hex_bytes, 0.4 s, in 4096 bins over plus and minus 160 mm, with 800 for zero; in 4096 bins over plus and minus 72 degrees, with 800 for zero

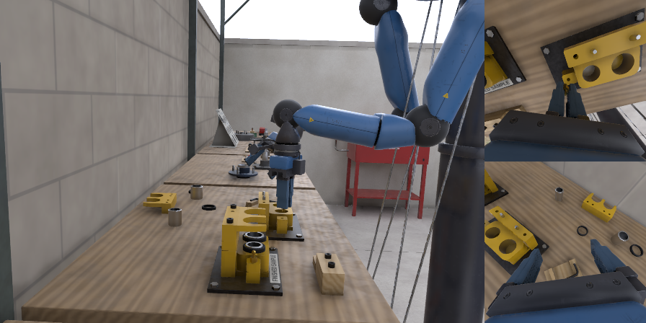R 64 211 1297, -65 67 -36, -66 -26 70, 94. L 115 259 1038, 0 100 -1, 52 1 85, 11. Base. Camera 348, 0 15 99, 100 -3 0

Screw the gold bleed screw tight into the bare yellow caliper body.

8008008008008008000008598438957FC7FF7DAE9C800800800
